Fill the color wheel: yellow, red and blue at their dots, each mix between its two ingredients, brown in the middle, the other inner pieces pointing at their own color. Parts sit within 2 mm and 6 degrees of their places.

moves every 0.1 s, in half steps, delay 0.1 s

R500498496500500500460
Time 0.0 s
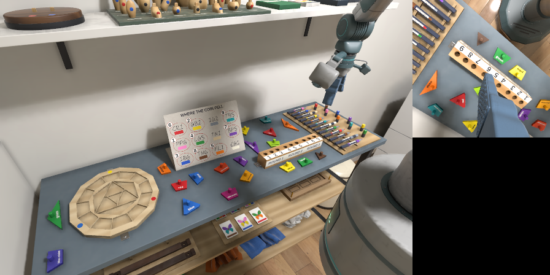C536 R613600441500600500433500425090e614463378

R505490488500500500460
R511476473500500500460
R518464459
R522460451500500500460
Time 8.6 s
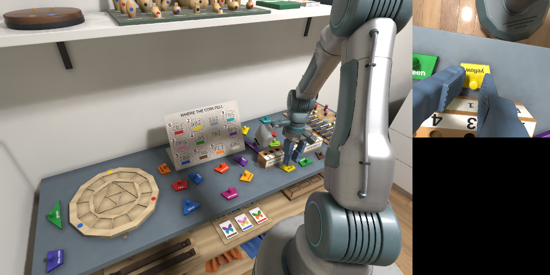C536 R581654418500599489405497469022e574513369

R500518496
hold
hold
hold
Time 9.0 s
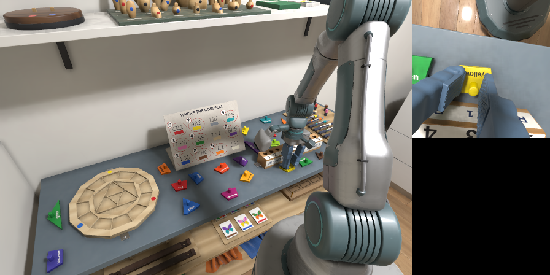C536 R581658418500599489405497468022e574515372

R500498496500500500487
hold
hold
hold
R500498498
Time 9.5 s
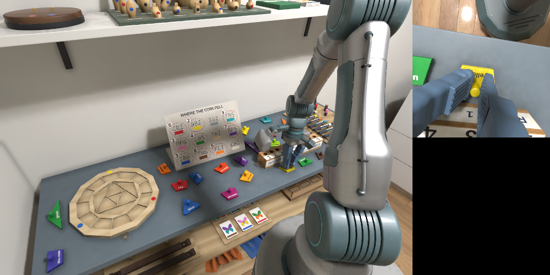C536 R581658418500599489405497469011e574515372

hold
R500490498
R500478498
R494466494
R485458487
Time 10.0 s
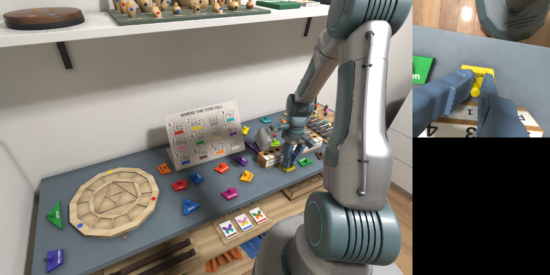C536 R581655418500599489405497468011e574513370

R465452476500502500500
R446450465500504500500
R424450458500504500500
R408452459500504500500
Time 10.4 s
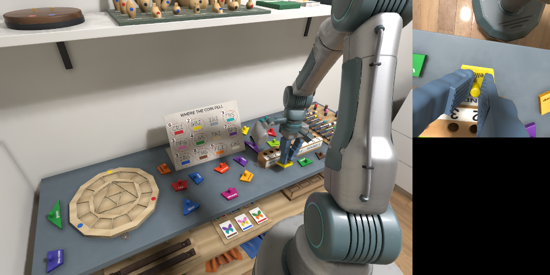C536 R574647413500599489405497470011e570508362

R394460467
R379470476
R369482483498502502500
R364490487
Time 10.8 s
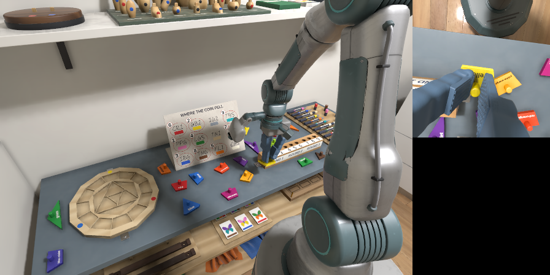C536 R552639407501599489404498472011e561504351

R364496491
R364500493
R364502495
R364504495
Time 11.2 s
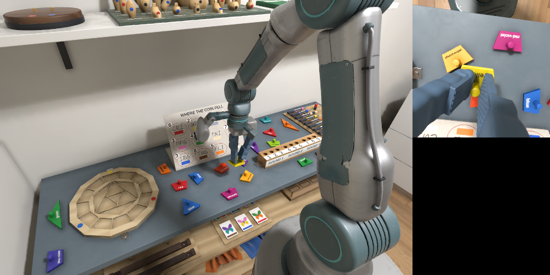C536 R524638405501599489404498473011e550505352

R362504495
R362504495
R362504495502502502500
R364504495
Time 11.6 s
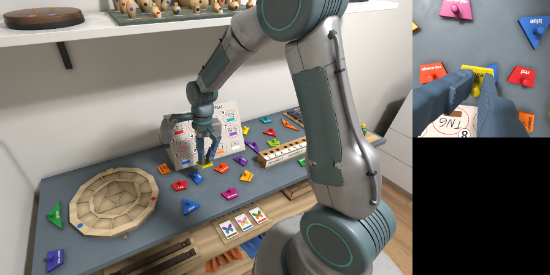C536 R495639404501599488404498472011e536510355

R364504495
R364504497
R364504497
R364506497
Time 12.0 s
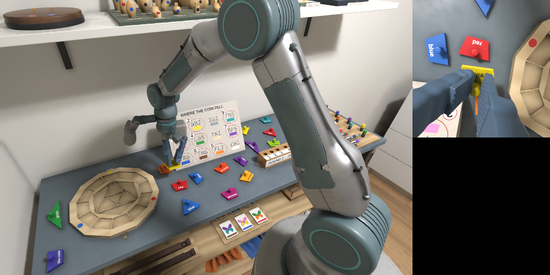C536 R466640403501599489404498473011e521519357

R364508497
R364510497
R368514495
R374520496
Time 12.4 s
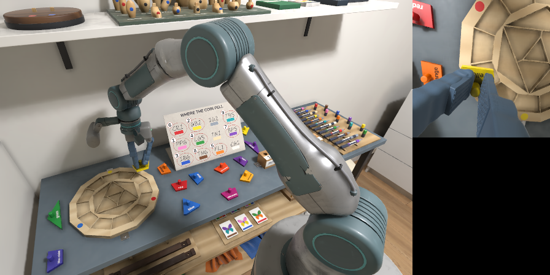C536 R437641402501599489404498473011e504532359

R392526497
R414532500500502504500
R444534499
R474534501
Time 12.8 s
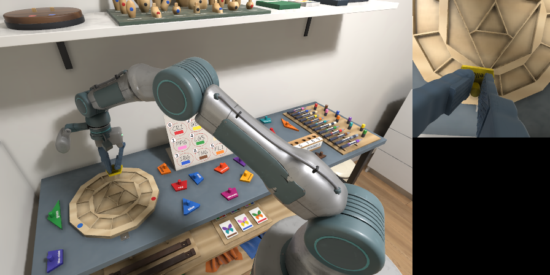C536 R414646401501599489404498474011e490550361

R496526502
hold
hold
hold
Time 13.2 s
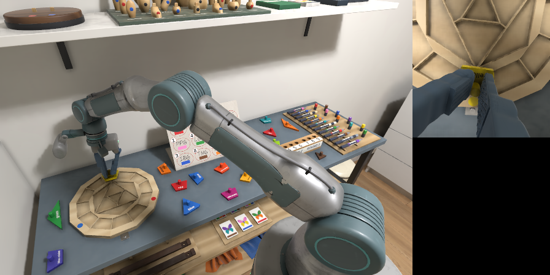C536 R411652401500599489403497474011e488556361

hold
R502498498
hold
R504498500
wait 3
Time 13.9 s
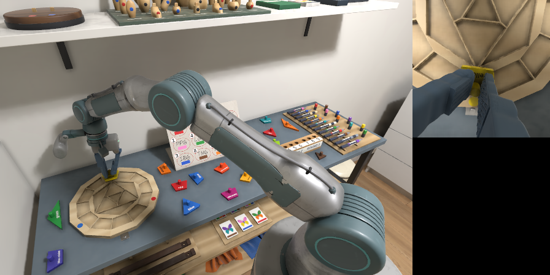C536 R411652401500599489403497474011e488556362

R498498508502494500500
R495502514502490502500
R496506510500492502500
R500506504
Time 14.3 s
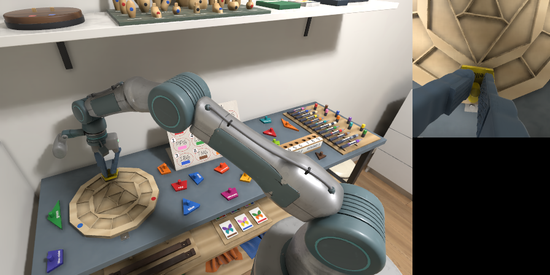C536 R410652403500599490405497470011e487557362

R502506500
R504510498
R504510498
R502508500
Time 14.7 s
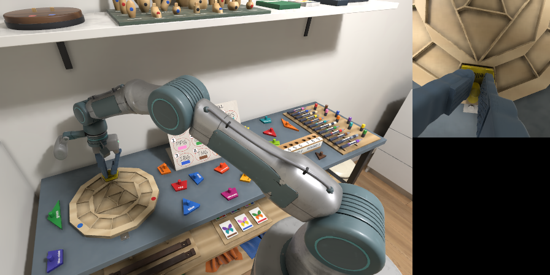C536 R410655403499599489405496469011e487559363

hold
R502502500
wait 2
R502502500500500500511
hold
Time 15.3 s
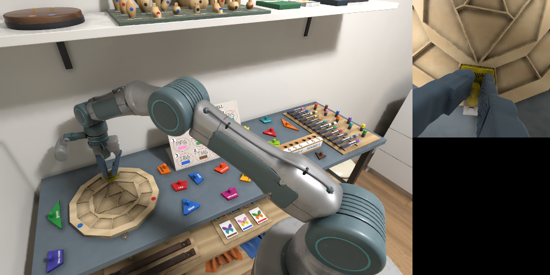C536 R410656403499599489405496469011e486560363

hold
hold
R504490498
R502470498
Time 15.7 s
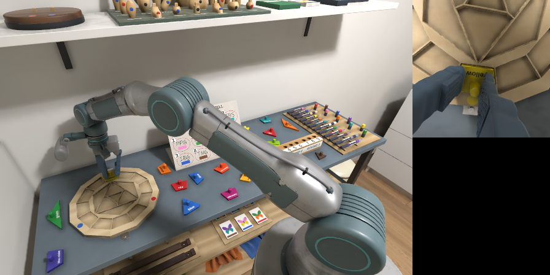C536 R410656403499599489405496469022e486560363

R514452497500494500500
R540446492502484500500
R575456490502472502500
R605472485502458502500
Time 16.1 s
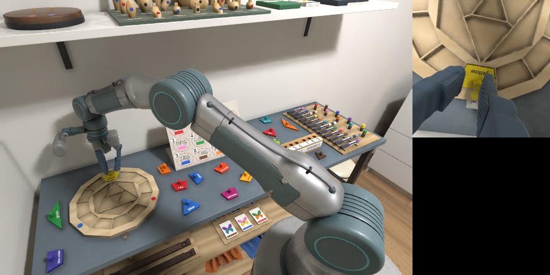C536 R415647402500600490408496462022e492547360

R621486486504448502500
R625494484504442502500
R627496482504438502500
R625498482504438502500
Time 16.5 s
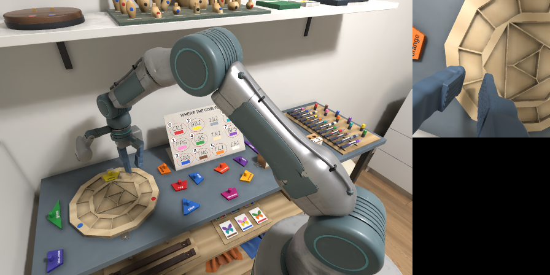C536 R436645400500600493425496434022e503532357

R621498482504442502500
R615500484502446502500
R603502487500456502500
R587508488500466500500
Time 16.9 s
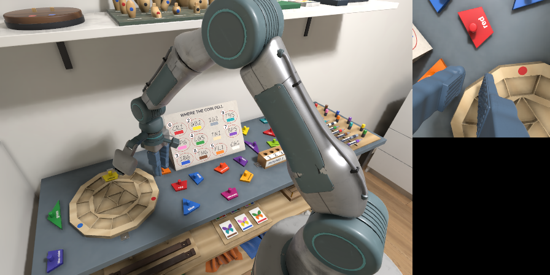C536 R462645396499600496460496408022e518518353

R563514491500478500500
R538518494500486500500
R520516497500492498500
hold
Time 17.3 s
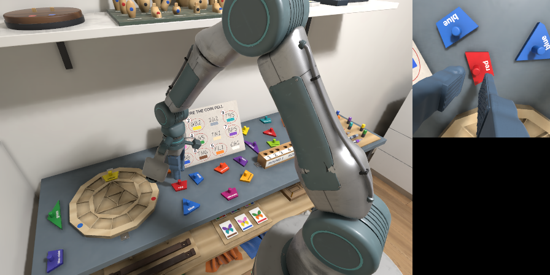C536 R476649395499600497479496402022e524515353

hold
hold
hold
R500518498
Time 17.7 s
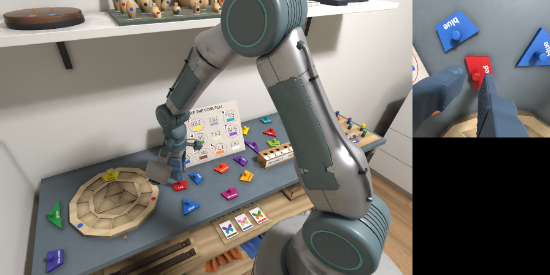C536 R476649395500600497480497402022e524515353

R500536496
R500542498
R500532498
R502518498
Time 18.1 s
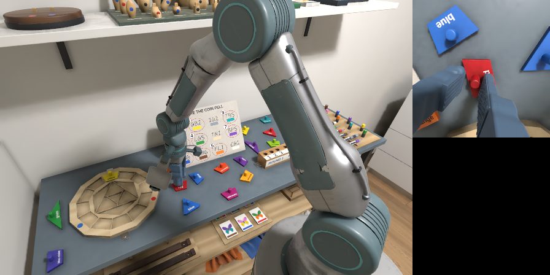C536 R476657394500600496480497402022e520519357

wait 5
R500498500
hold
hold
hold
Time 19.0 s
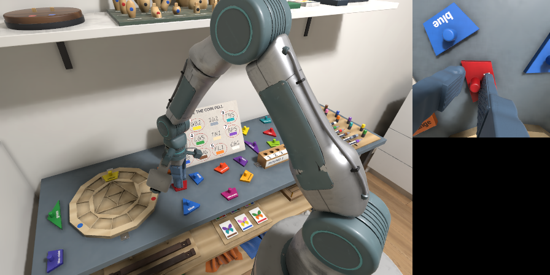C536 R476658394500600497480497402022e519519357

R500498500500500500487
hold
hold
hold
R502500498
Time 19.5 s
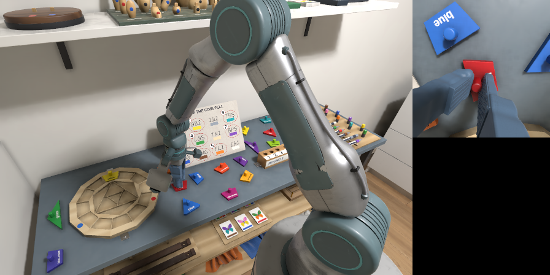C536 R476658395500600496480497402011e519519357

hold
R502486498500500500497
R502464498
R498448496500514500500
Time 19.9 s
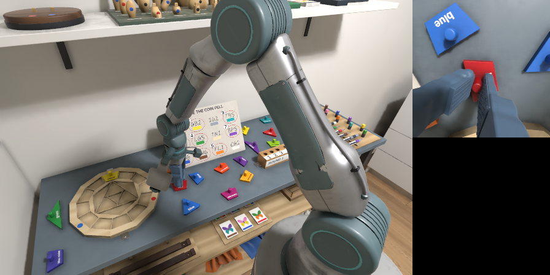C536 R476657395500600496480496402011e520519357

R490448494502536500500
R481460489502554500500
R471470483500564500500
R467480478500570500500
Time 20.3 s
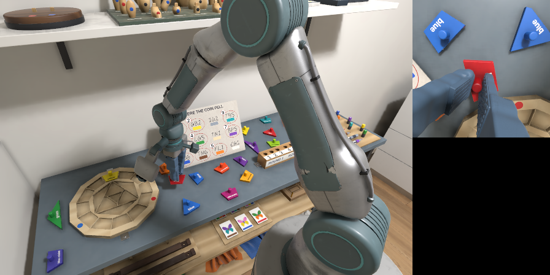C536 R472647392499600497447497415011e523514351

R465486478500574500500
R465490480500574500500
R467494480500572502500
R469496480502572502500
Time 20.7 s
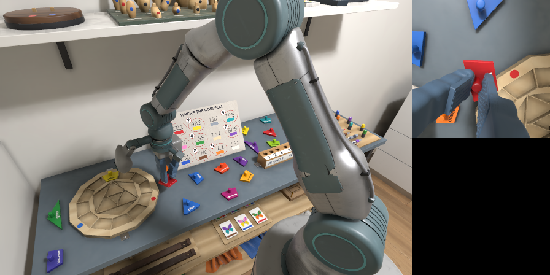C536 R464645388497600498411497455011e521514348

R467498480502572500500
R465498480500572500500
R465500478500572502500
R467502478502572502500
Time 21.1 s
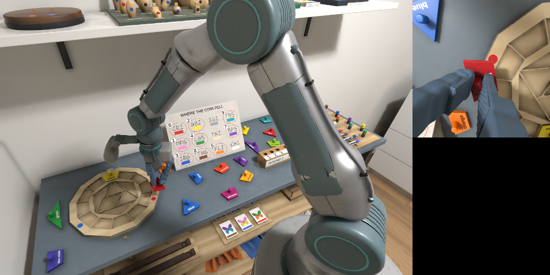C536 R458645384497600500400497500011e518515347

R465504478502568500500
R469510480500560500500
R475518485500548502500
R484524491500534502500
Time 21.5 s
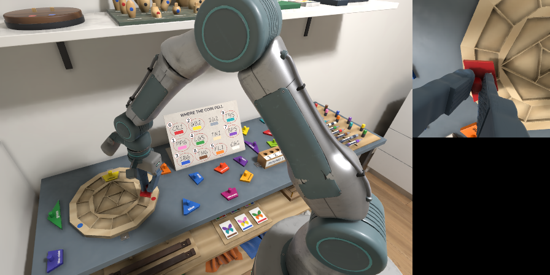C536 R451647380497600501411497546011e513517345

R494528494
R500524498
hold
R504500500
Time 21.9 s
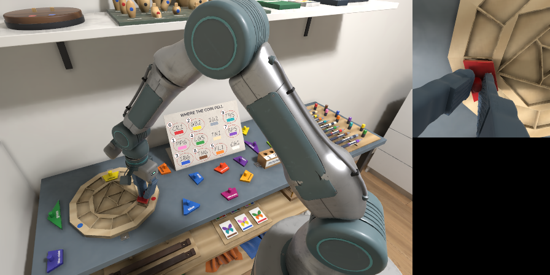C536 R449653379497600502416497555011e509520346

hold
hold
R502502502
R500508504502498500500
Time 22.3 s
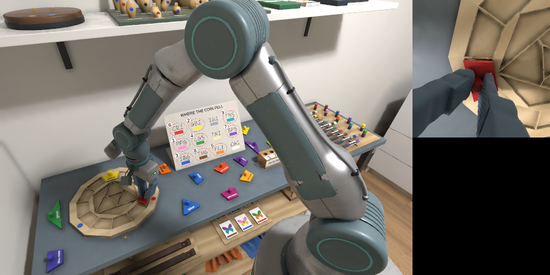C536 R449653379497600502416497555011e509521346

R500512502
R502512500500498500500
R504510500
R504508500
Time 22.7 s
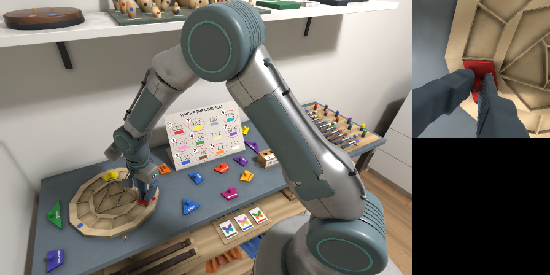C536 R449656380497600502416496553011e508522347

hold
hold
R502502498500500500511
hold
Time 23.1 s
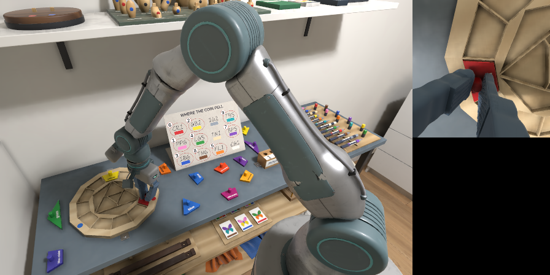C536 R449656380497600502416496553011e508522347

hold
hold
R502490500
R500468500
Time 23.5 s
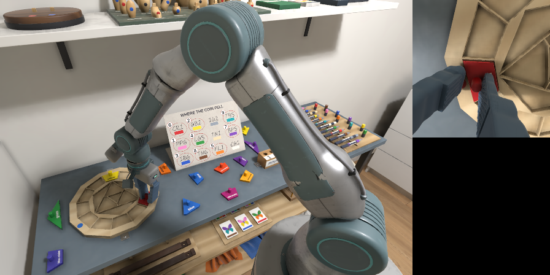C536 R449656380497600502416496553022e508522347

R510450506500498500500
R531444518500494500500
R556458533500488500500
R574474544500482500500
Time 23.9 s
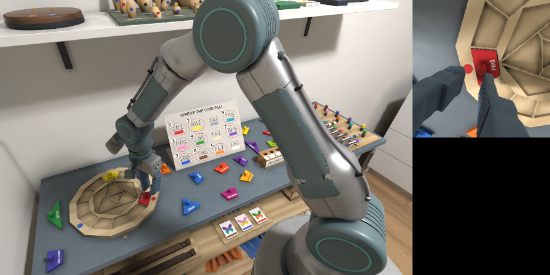C536 R455646384497600502413496549022e515516346

R584488548500478500500
R588494550500476500500
R588498550500476498500
R588500550500476498500
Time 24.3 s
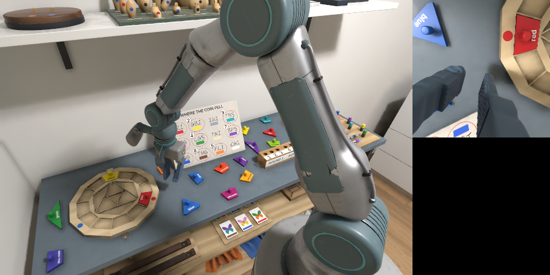C536 R470645393496600501407496536022e523513349

R580504546500480498500
R568508537500484498500
R549514526500490498500
R531518516500494500500
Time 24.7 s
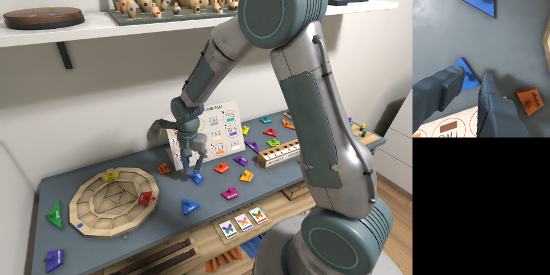C536 R486647402496600500403496522022e530512354

R516516507
hold
hold
hold
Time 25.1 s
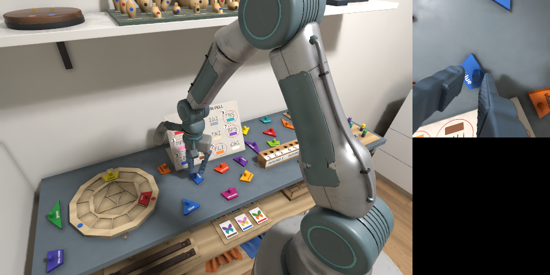C536 R489650404496600500402496521022e531513357

hold
R500516500
R500534500
R500542498
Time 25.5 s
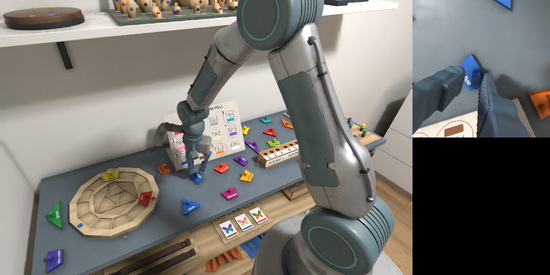C536 R488653404496600500402496521022e529515358

R500534498
R502518498
hold
hold
